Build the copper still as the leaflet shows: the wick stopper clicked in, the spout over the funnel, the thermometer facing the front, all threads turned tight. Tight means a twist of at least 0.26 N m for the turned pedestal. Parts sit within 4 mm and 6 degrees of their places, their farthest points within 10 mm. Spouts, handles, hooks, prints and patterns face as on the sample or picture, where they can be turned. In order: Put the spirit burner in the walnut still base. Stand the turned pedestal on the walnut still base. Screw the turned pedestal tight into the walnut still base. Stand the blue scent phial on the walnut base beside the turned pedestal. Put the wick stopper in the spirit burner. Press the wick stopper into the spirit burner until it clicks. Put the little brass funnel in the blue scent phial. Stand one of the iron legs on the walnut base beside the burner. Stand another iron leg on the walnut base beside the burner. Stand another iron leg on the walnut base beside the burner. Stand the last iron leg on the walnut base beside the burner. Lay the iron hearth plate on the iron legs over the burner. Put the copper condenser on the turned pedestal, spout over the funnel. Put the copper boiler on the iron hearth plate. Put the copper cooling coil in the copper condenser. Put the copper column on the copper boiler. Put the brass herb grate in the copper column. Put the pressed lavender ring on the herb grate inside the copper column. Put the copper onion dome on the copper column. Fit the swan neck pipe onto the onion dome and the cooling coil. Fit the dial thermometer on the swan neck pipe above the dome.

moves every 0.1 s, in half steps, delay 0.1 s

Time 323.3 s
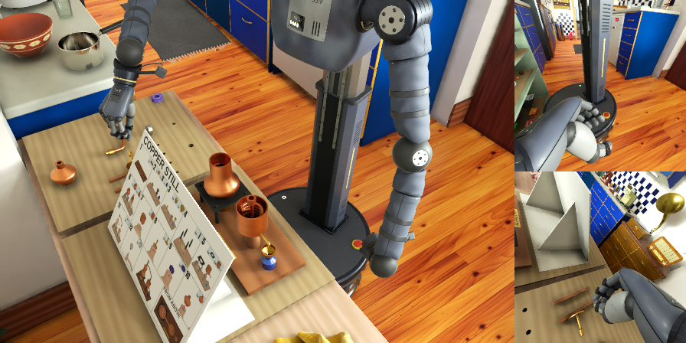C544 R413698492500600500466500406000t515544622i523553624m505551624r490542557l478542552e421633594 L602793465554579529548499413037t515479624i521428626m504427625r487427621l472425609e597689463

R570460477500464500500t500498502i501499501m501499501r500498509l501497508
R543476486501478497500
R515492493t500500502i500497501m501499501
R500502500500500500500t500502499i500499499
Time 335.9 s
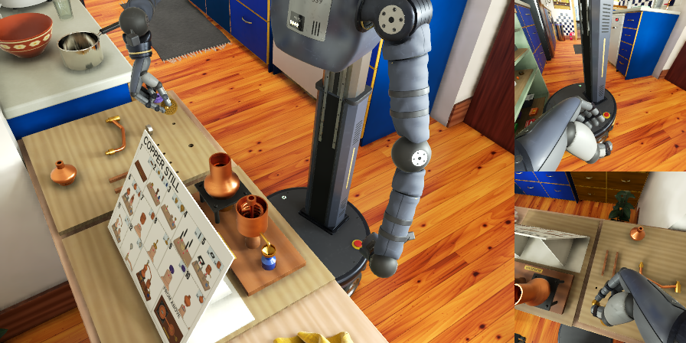C544 R438680500569570481429560462000t515535625i516557626m506544567r490541560l478541554e424637600 L602793465554579529548499413037t515479624i521428626m504427625r487427621l472425609e597689463

R532478464467486487500
R533480462468486489500
R535480461468486489500
R535482458468486489500
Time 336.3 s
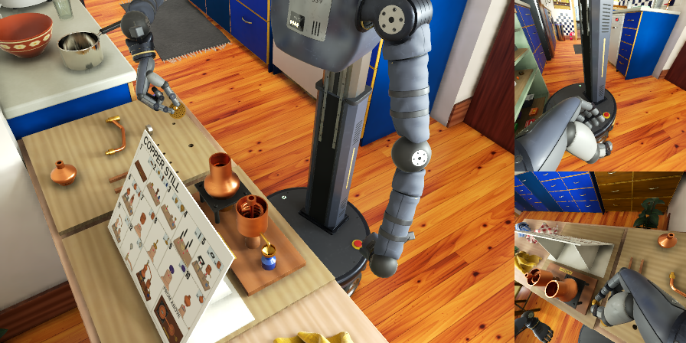C544 R446675491577558474440554441000t516535625i516557626m506544568r490541560l479541554e425640600 L602793465554579529548499413037t515479624i521428626m504427625r487427621l472425609e597689463

R536484455468486489500e502526480
R537486452467486492500
R540486450467486492500
R542490449467486492500
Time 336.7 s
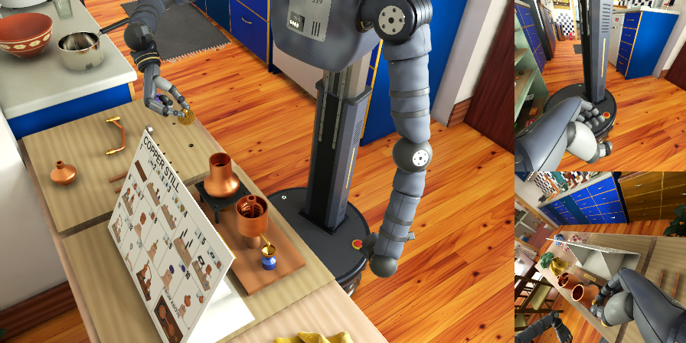C544 R454670481584545470451541423000t516535625i516557626m506544568r490541560l479541554e426646595 L602793465554579529548499412037t515479624i521428626m504427625r487427621l472425609e597689463

R544494445468486494500
R547502442466486495500
R548510441467486496500
R547520446470486497500
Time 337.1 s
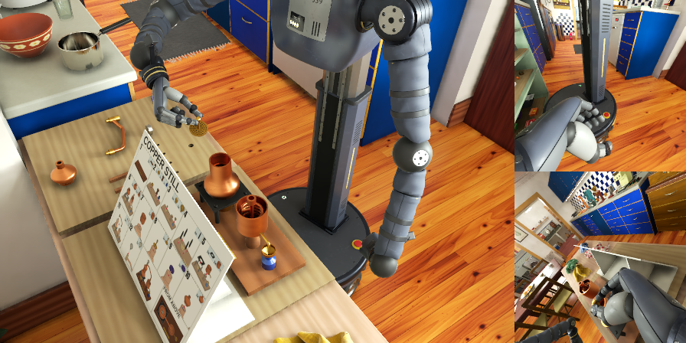C544 R464669469590533471462523410000t516535625i516557626m506544568r490541560l479541554e429658586 L602793465554579529548499413037t515479624i521428626m504427625r487427621l472425609e597689463

R544528453473488498500
R536534467477492497500
R525534480483494499500
R512522493
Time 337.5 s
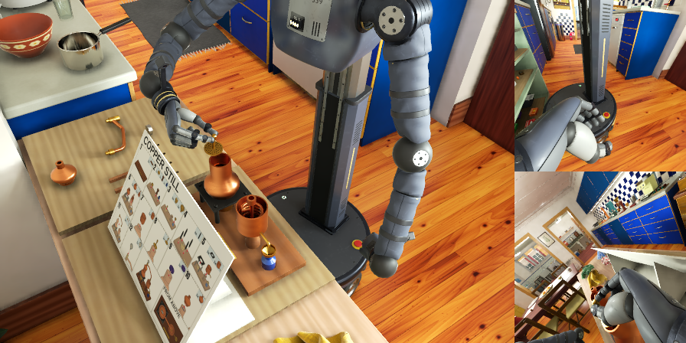C544 R473674459593525473471504404000t516535625i516557626m506544568r490541560l479541554e438671575 L602793465554579529548499413037t515479624i521428626m504427625r487427621l472425609e597689463

hold
hold
hold
R501504502495500496500
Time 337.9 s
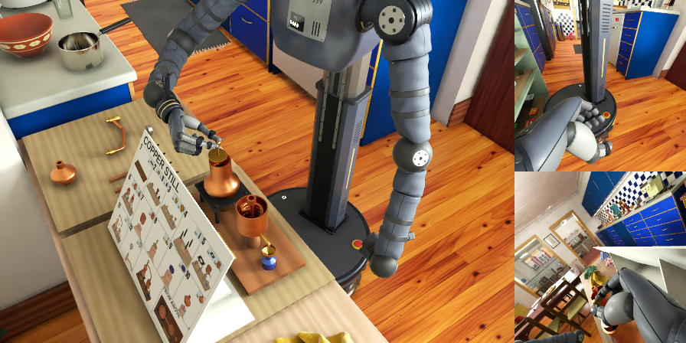C544 R475677458593524473472501404000t516535625i516557626m506544568r490541560l479541554e440674574 L602793465554579529548499413037t515479624i521428626m504427625r487427621l472425609e597689463

R503510501493500492500
R503512501492500491500
R501508502492500491500t500506498
R501506502494500494500
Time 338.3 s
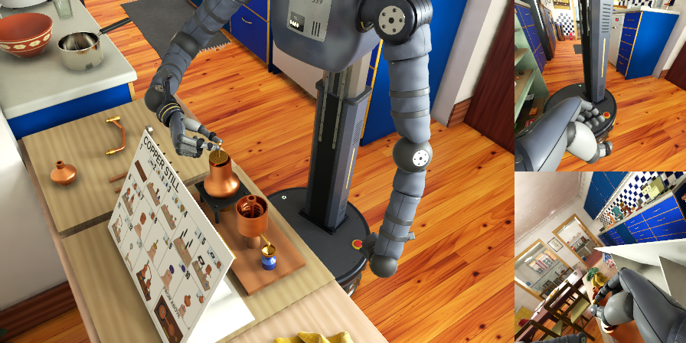C544 R475678458594519472472498404000t516535625i516557626m506544568r490541560l479541554e444677574 L602793465554579529548499413037t515479624i521428626m504427625r487427621l472425609e597689463

hold
hold
hold
R501500502501500497500
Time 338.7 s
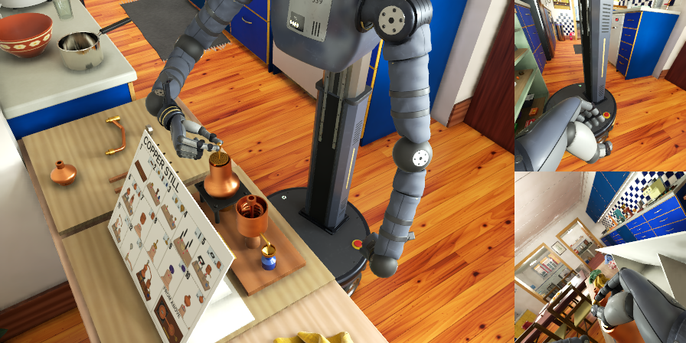C544 R475679458595516472472496404000t516535625i516557626m506544568r490541560l479541554e446679574 L602793465554579529548499413037t515479624i521428626m504427625r487427621l472425609e597689463

R501502502501500495500
R503504501
hold
R500506500
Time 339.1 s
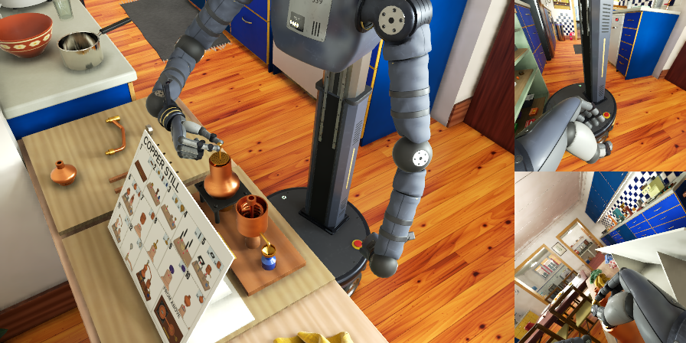C544 R475679459595513472472497404000t516535625i516557626m506544568r490541560l479541554e447680574 L602793465554579529548499413037t515479624i521428626m504427625r487427621l472425609e597689463

R500510500
R500510500
R500510500
R500510500
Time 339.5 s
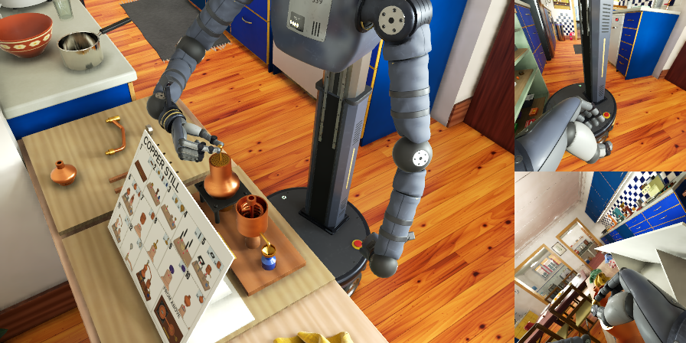C544 R476681458595513472472498404000t516535625i516557626m506544568r490541560l479541554e447680574 L602793465554579529548499413037t515479624i521428626m504427625r487427621l472425609e597689463

R500510500
R500510500
R500510500
R500510500
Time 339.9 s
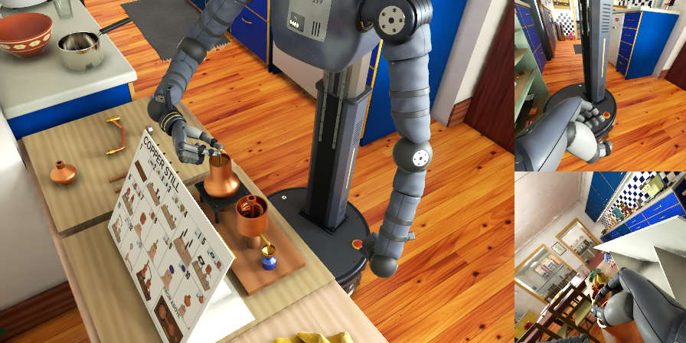C544 R476683458595513472472498404000t516535625i516557626m506544568r490541560l479541554e448681574 L602793465554579529548499413037t515479624i521428626m504427625r487427621l472425609e597689463

R500510500
R501510502
R499510503
R498512501
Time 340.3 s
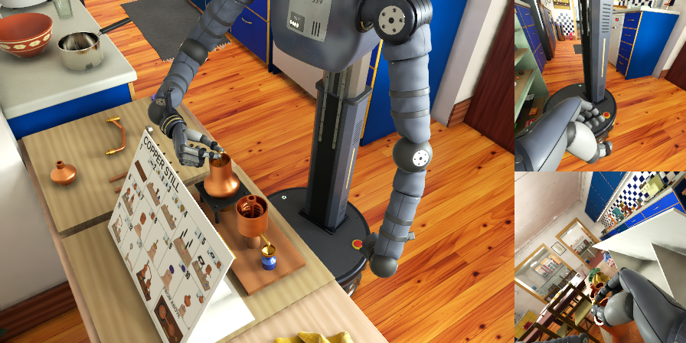C544 R476686458595513472472498404000t516535625i516557626m506544568r490541560l479541554e449682574 L602793465554579529548499413037t515479624i521428626m504427625r487427621l472425609e597689463

R500512500
R502508499
hold
R500500500
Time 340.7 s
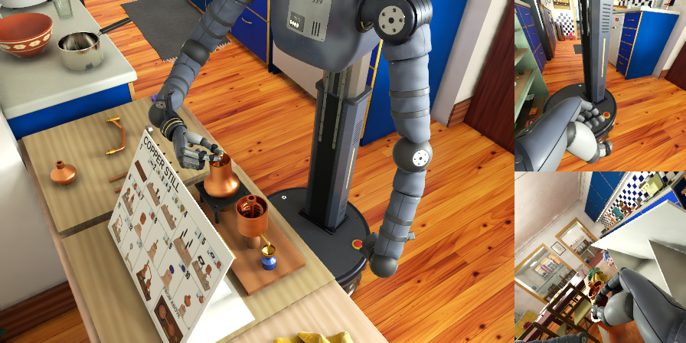C544 R475688459595513472472498404000t516535625i516557626m506544568r490541560l479541554e450682573 L602793465554579529548499413037t515479624i521428626m504427625r487427621l472425609e597689463

hold
hold
Rt500503499i500497499
Rt501500500i500499500
Rt500499500i500502500
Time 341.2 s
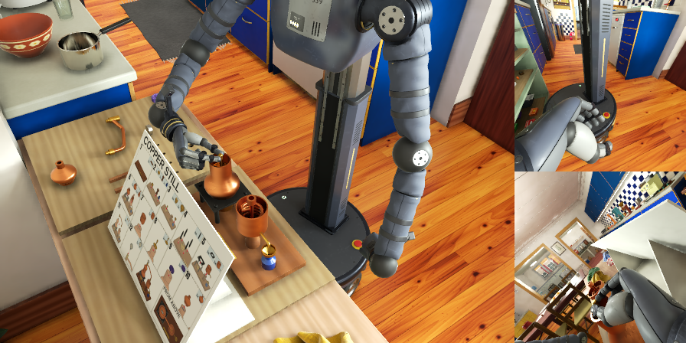C544 R475688458595513472472498404001t516535625i516557626m506544568r490541560l479541554e450683573 L602793465554579529548499413037t515479624i521428626m504427625r487427621l472425609e597689463

Rt500497500i500503500
Rt500496500i500504500
Rt500493500i499509500m500500502r500500502l500499501
Rt500486499i499515499m500499503r500499503
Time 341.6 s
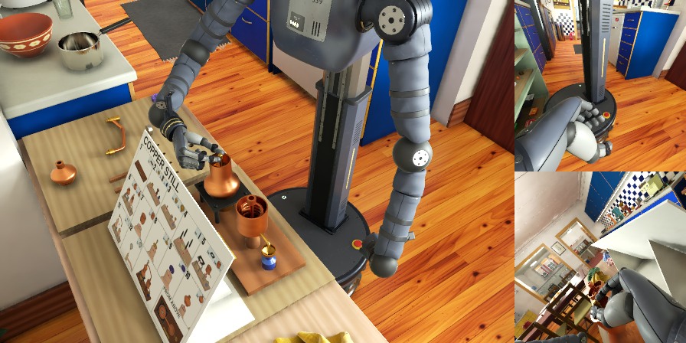C544 R475688459595513472472498404005t515532625i516560626m506544568r490541560l479541554e450682573 L602793465554579529548499413037t515479624i521428626m504427625r487427621l472425609e597689463

Rt499480500i499521499m500499503r500498503l500500502
Ri500518500m500500502r500499503l500500502
Rt500490500i500510500m500501503
Rr500500502l500500502
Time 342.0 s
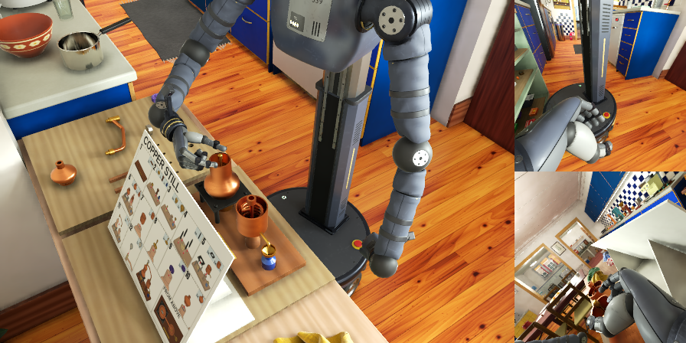C544 R475688458595513472472498404034t515513625i515581626m506543571r490540564l478540556e450682573 L602793465554579529548499413037t515479624i521428626m504427625r487427621l472425609e597689463

hold
Rm500500501
Rl500499501
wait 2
R497488502e489492502
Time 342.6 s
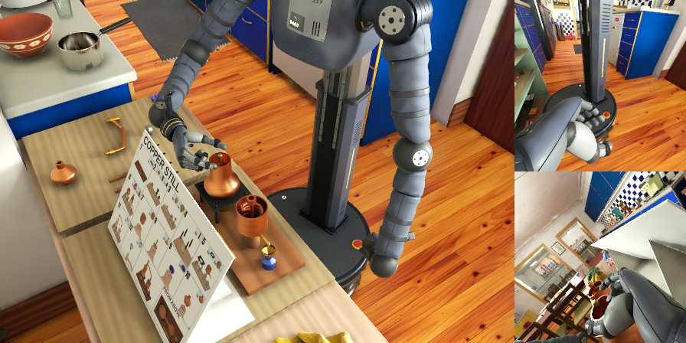C544 R475688459595513472472498404040t515509624i515584626m506544574r490540565l478539559e450682573 L602793465554579529548499413037t515479624i521428626m504427625r487427621l472425609e597689463

R489468504e480484505
R479456515503502501500e469474519
R473458533511504503500
R466468556519508508500
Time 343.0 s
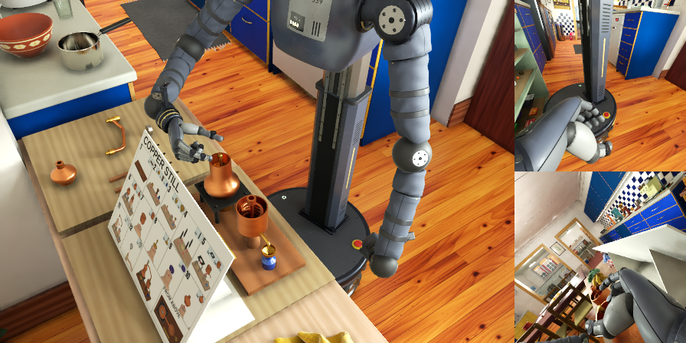C544 R472681461595514471471499404040t515509624i515584626m506544574r490540565l478539559e446679575 L602793465555579529549499413037t515479624i521428626m504427625r487427621l472425609e597689463

R459482579525512511500
R455494592529514513500
R457500591531514516500
R457506584531514516500
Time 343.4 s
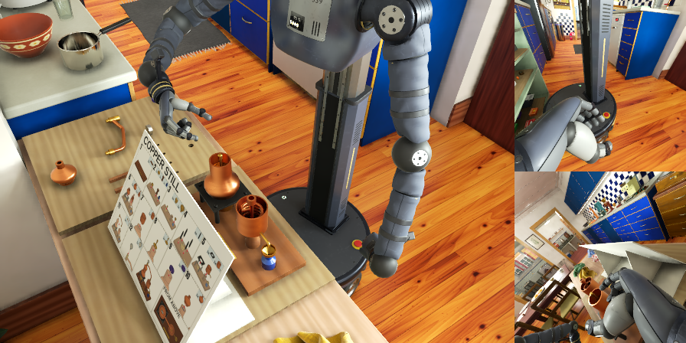C544 R463679478590529467462515409040t515509624i515584626m506544574r490540565l478539559e436665593 L602793465555579529548499413037t515479624i521428626m504427625r487427621l472425609e597689463

R457510580531514516500
R456512578529514517500
R455516576527514519500
R456520575528514520500
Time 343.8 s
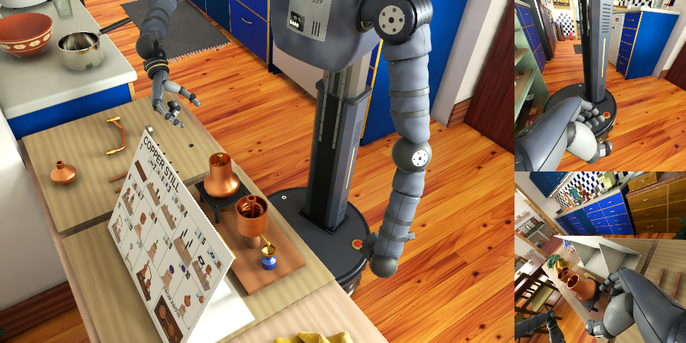C544 R453681495581548466449528419040t515509624i515584626m506544574r490540565l478539559e432645610 L602793465554579529548499413037t515479624i521428626m504427625r487427621l472425609e597689463

R457522572527514521500
R457524572527512521500
R455526573528514523500
R454530572526514524500
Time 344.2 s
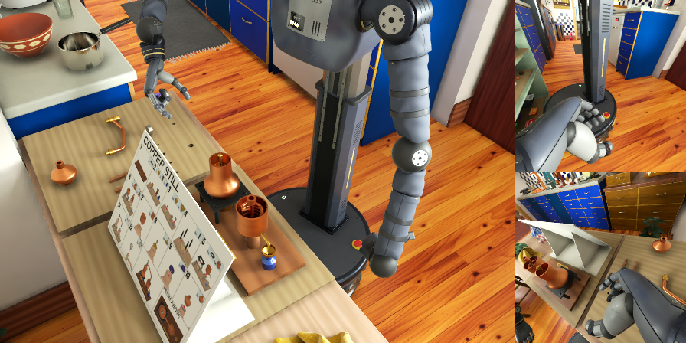C544 R443687512568567470436535432040t515509624i515584626m506544574r490540565l478539559e433627620 L602793465554579529548499413037t515479624i521428626m504427625r487427621l472425609e597689463

R454534572524514525500
R454538574524514525500
R455540576523514526500
R456542578521514527500
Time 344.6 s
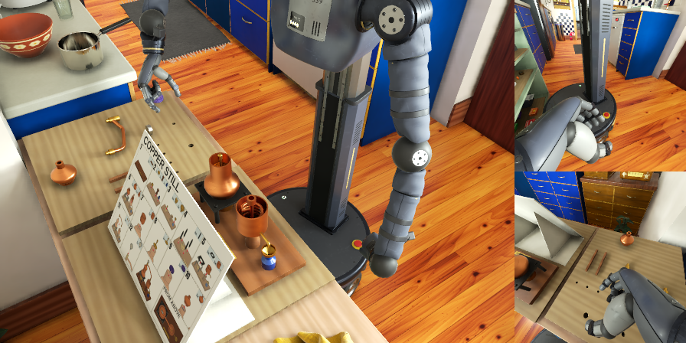C544 R432696528551583477422532446040t515509624i515584626m506544574r490540565l478539559e435613624 L602793465554579529548499413037t515479624i521428626m504427625r487427621l472425609e597689463

R455546581521514527500
R456548582521514527500
R459548583518514526500
R464548584515512526500
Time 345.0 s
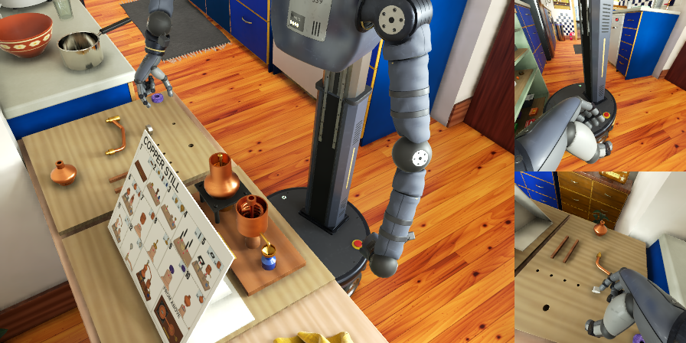C544 R422706546531594486412523459040t515509624i515584626m506544574r490540565l478539559e437605626 L602793465554579529548499413037t515479624i521428626m504427625r487427621l472425609e597689463

R468550587514512524500
R471548587513510522500
R474546588511510522500
R480542587510510520500
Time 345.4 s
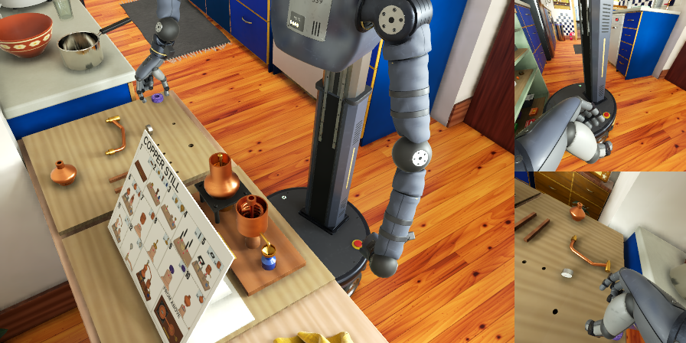C544 R414717566514599494406511468040t515509624i515584626m506544574r490540565l478539559e438604627 L602793465554579529548499413037t515479624i521428626m504427625r487427621l472425609e597689463

R486536578508508516500
R491528566508504514500
R494522555506504510500
R498514539504504507500
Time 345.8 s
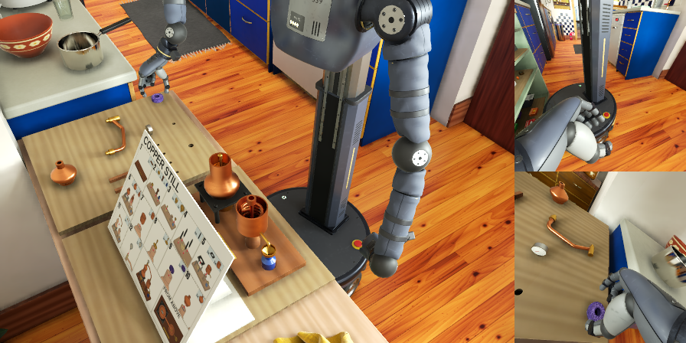C544 R411724582502600499404502474040t515509624i515584626m506544574r490540565l478539559e439606628 L602793465554579529548499413037t515479624i521428626m504427625r487427621l472425609e597689463

hold
hold
hold
hold
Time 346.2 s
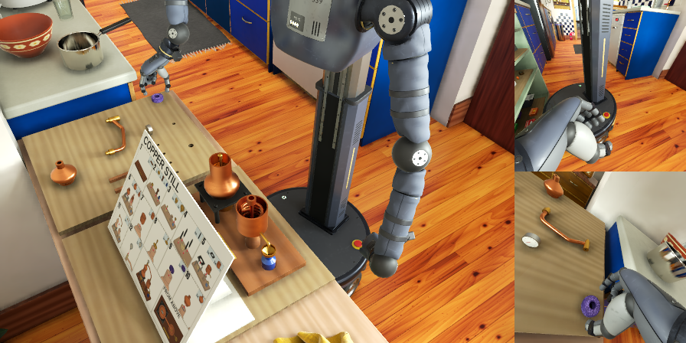C544 R411726586500600500403500475040t515509624i515584626m506544574r490540565l478539559e439606628 L602793465554579529548499413037t515479624i521428626m504427625r487427621l472425609e597689463

R500500500
Rt500498500i501504500m500500504
Rt500492501i503511501m499505523
Rt500484500i505514500m498528544
Rt500483498i506516498m497551543
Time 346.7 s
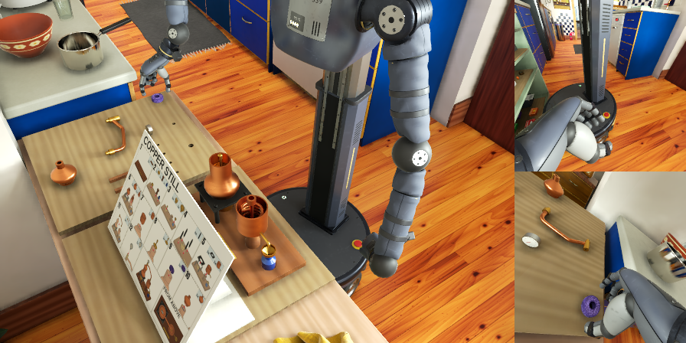C544 R411726586500600500403500475051t515503625i517593626m506545590r490540565l478539559e439606628 L602793465554579529548499413037t515479624i521428626m504427625r487427621l472425609e597689463

Rt500488498i506511498m501554525
Rm503533506
Rm502516500
hold
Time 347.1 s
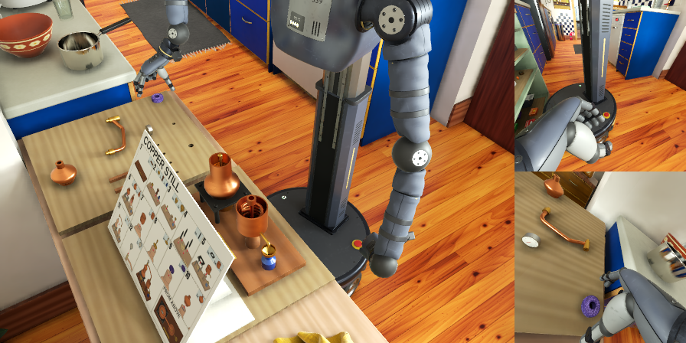C544 R411726586500600500403500475096t515488623i524606624m506601625r490540565l478539559e439606628 L602793465554579529548499413037t515479624i521428626m504427625r487427621l472425609e597689463

hold
R500504500t500506501i500498501m500498500
R501508502t500515501i500489501m500489500
R501508502t500515501i500489501m500488500
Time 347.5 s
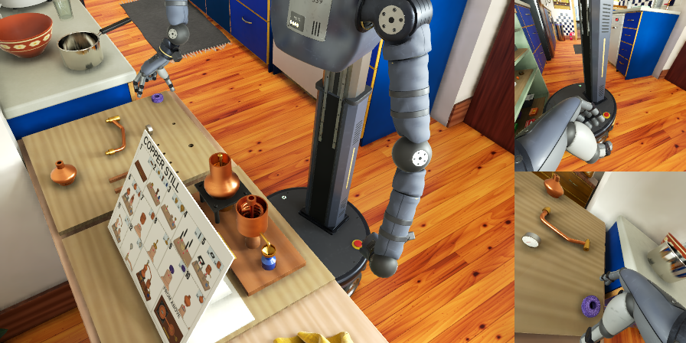C544 R411726586500600500403500475096t515492624i524604625m506604625r490540565l478539559e438606628 L602793465554579529548499413037t515479624i521428626m504427625r487427621l472425609e597689463

R501508502t500512500i500488500m500488500
R501510502i500489500m500488500
R500510500t500507500i500489500m500489500
R500510500t500507500i500499500m500499500l501500500
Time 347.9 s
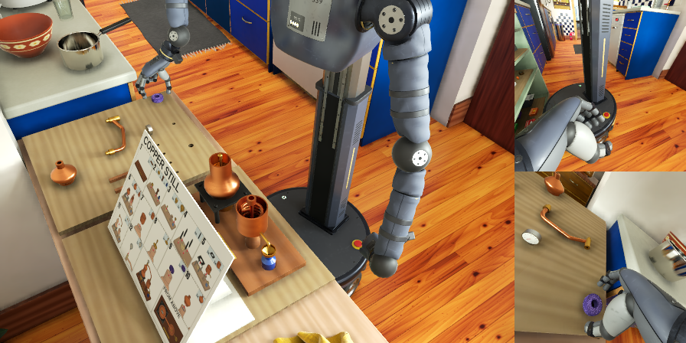C544 R411728586500600500403500475066t515507624i524587626m506587625r490540565l478539559e438608627 L602793465554579529548499413037t515479624i521428626m504427625r487427621l472425609e597689463

R500508500t500504500i500498500m500498500
R501508502t500502500m500498500
R501510502t500505500i500495500m500494499r500501498l500500498
R500510500t500501500i500500499m500499500r500500501l500500501
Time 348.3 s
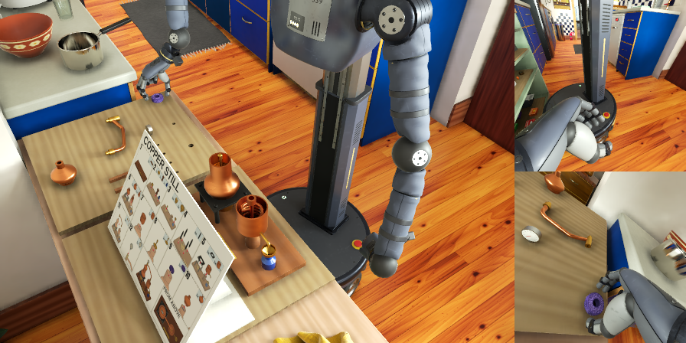C544 R411730586500600500403500475057t515512624i524584626m506583625r490540565l479539559e438610627 L602793465554579529548499413037t515479624i521428626m504427625r487427621l472425609e597689463

R500508500t500498500i500499500l500500501
R500504500m500501500
hold
hold
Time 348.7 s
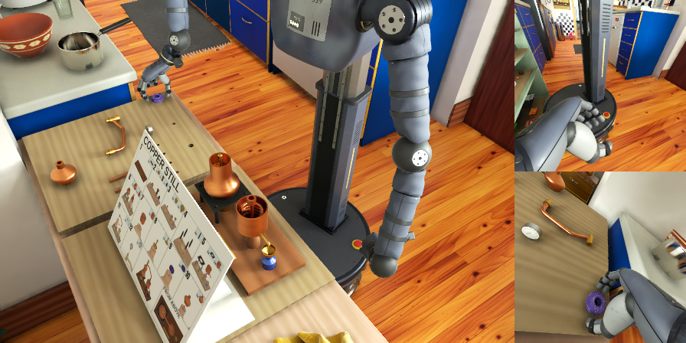C544 R411732586500600500403500475056t515511624i524582626m506582625r491540566l479539560e437612627 L602793465554579529548499413037t515479624i521428626m504427625r487427621l472425609e597689463

hold
Rt500505500i500496500m500496500
Ri500495500m500495500
Rt500505500i500495500
Rt500504500i500495500m501495500
Rt500504500i500495500m501495500
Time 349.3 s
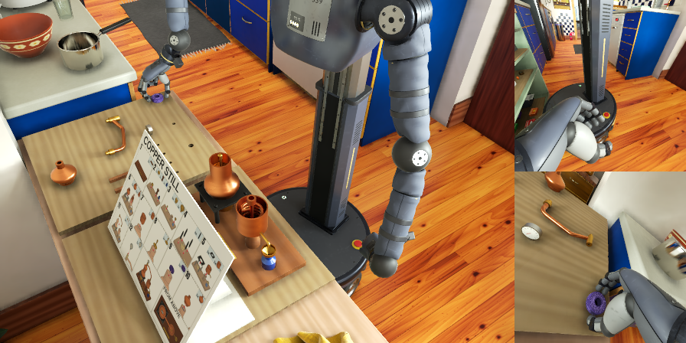C544 R411732586500600500403500475046t515516624i524577626m506578625r491540566l479539560e437612627 L602793465554579529548499413037t515479624i521428626m504427625r487427621l472425609e597689463

Rt500504500i500494500m500495500
Rt500504500i500494500m500495500
Rt500504500i500494500m500495500
Rt500499500i500500499m500495500
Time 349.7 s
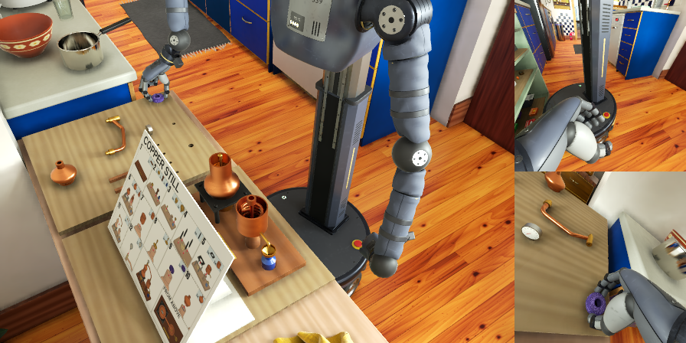C544 R411732586500600500403500475037t515519625i524571626m506571625r491540566l479539560e437612627 L602793465554579529548499413037t515479624i521428626m504427625r487427621l472425609e597689463

Rt500504499i500497499m500500499r500501499
Rt500508499i499496499m500500499r500500497l500500498
Rt500507499i500497500
Rr500500497l501500497
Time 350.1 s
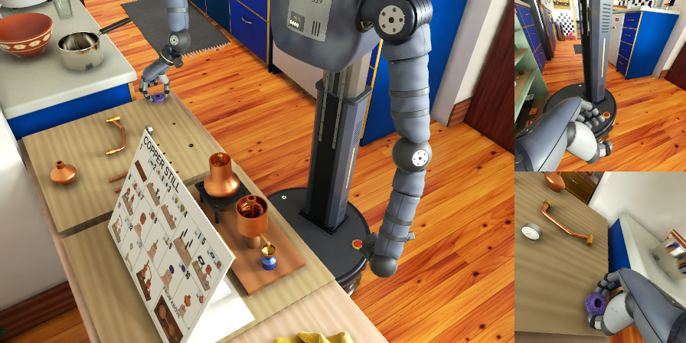C544 R411732586500600500403500475036t515520624i524571625m507571625r491540565l479539558e437612627 L602793465554579529548499413037t515479624i521428626m504427625r487427621l472425609e597689463

Rt501505499i499496499m500498500r500500497
Rl500500498
hold
R500498500r499501498l500501498
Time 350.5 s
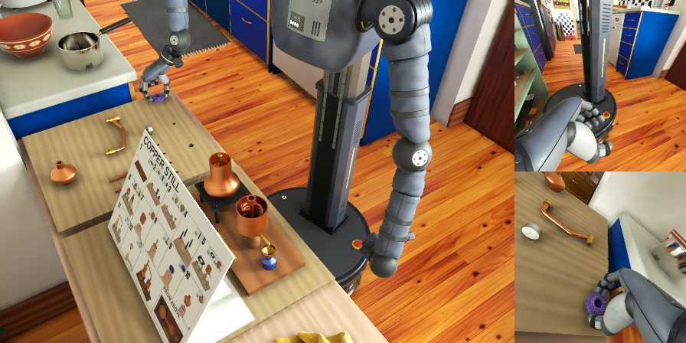C544 R411732586500600500403500475036t515519624i524571625m507571625r491540561l479539556e437612627 L602793465554579529548499413037t515479624i521428626m504427625r487427621l472425609e597689463

R500484496498498501500t501506499
R501470486498496501500
R503468458500488500500r500501499
R508472428500480500500
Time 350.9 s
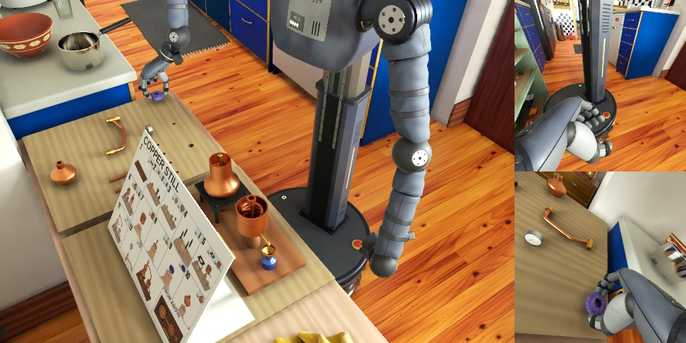C544 R411728584500600500404500472036t515520624i523571625m507571625r490541560l479540554e438609627 L602793465555579529548499413037t515479624i521428626m504427625r487427621l472425609e597689463

R512472407500474500500
R516472399500470500500
R521472399500468500500
R524468399500466500500
